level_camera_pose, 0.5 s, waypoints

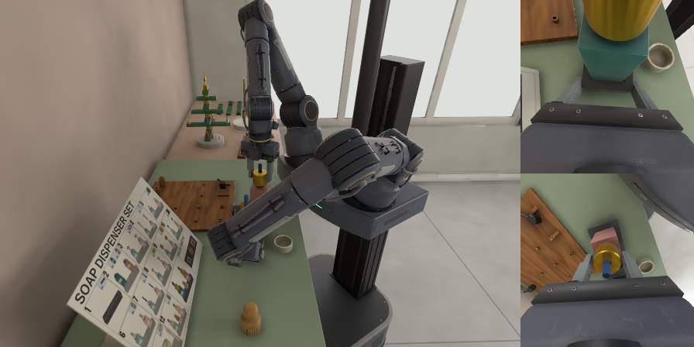R 0 520 878, 0 100 0, 90 0 -43, 53. L -45 648 665, 13 76 63, 98 0 -21, 88. Base. Camera 672, 0 50 86, 100 0 0
R500630470500600500590500457053 L489662416513576563598500479088 B500500500

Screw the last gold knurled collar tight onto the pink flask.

R500630470500600500590500457035 L489662416513576563598500479081
